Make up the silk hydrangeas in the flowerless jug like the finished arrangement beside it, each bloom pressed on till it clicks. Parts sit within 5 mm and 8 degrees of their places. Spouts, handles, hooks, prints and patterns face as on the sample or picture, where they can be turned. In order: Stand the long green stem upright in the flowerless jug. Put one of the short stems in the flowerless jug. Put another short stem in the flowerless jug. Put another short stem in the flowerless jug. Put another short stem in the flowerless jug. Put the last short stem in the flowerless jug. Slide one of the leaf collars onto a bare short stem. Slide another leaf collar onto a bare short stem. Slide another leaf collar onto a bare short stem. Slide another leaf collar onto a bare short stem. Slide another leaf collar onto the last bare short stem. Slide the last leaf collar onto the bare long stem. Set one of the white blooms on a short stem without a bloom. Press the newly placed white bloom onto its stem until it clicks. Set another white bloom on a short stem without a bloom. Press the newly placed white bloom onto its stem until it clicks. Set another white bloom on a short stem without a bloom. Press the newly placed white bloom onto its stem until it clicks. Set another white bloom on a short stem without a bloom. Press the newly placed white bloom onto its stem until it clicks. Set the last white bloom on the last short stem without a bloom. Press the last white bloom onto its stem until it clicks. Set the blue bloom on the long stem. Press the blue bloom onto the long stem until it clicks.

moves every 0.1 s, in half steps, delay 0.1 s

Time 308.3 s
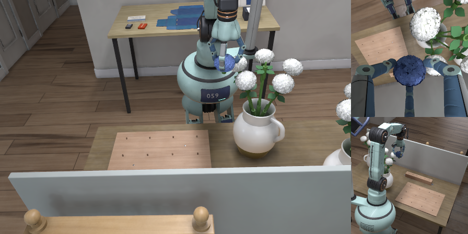C539 R538621474500600503569502428065t500460647i535521647m465520647e534544557

R600468503498504500500
R602484502498504500500
R597492499498504500500
R585496500
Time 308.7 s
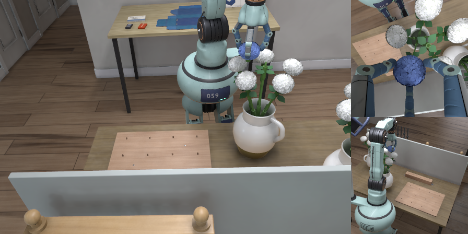C539 R559615475499600501567502426065t500460647i535521647m465520647e535544556

R556506500500502498500
R526516499500502498500
R508514499
hold
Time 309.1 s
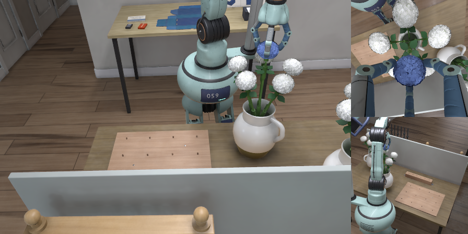C539 R569617475499600501566501425065t500460647i535521647m465520647e536545553

hold
hold
Ri492494498
R500502504
R501502506498500500500
